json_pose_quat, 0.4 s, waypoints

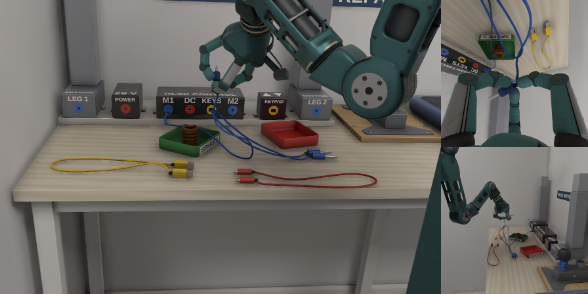R 445 198 952, 43 40 -81, -29 91 30, 14, tips 0 -15 136, 12 7 135, -14 8 136. Base. Camera -415 490 1189, 87 -32 -38, -33 -94 4
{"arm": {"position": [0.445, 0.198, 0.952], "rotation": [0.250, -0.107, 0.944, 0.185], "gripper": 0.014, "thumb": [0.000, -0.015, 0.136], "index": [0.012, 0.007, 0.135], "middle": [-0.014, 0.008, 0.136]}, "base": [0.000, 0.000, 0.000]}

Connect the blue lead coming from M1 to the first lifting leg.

{"arm": {"position": [0.468, 0.163, 0.952], "rotation": [0.261, -0.069, 0.947, 0.175], "gripper": 0.000, "thumb": [0.000, -0.010, 0.133], "index": [0.007, 0.004, 0.132], "middle": [-0.006, 0.003, 0.131]}, "base": [-0.007, 0.000, 0.076]}
